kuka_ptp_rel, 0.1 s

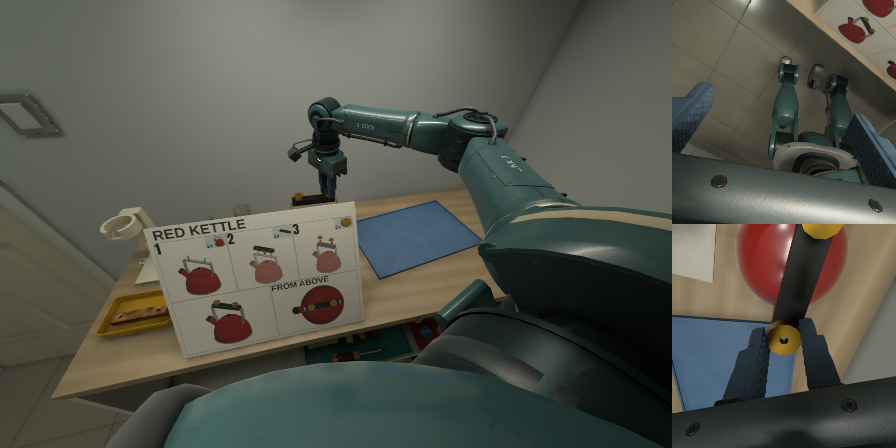R joints 90 47 -90 73 -91 89 111, 554 -331 194, 0 -1 -100, 100 8 0, 26. L joints -24 138 61 98 137 -103 49, 357 215 499, 0 0 -100, 0 -100 0, 110. Torso joints 432. Base. Head -34 43. Camera 98 -47 566, 60 -41 -68, -57 -82 0

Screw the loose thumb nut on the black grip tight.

R: PTP_REL {A1 -0.14, A2 0.03, A3 0.22, A4 0.12, A5 -0.23, A6 0.06, A7 11.94}
R: GRIP(20.0)
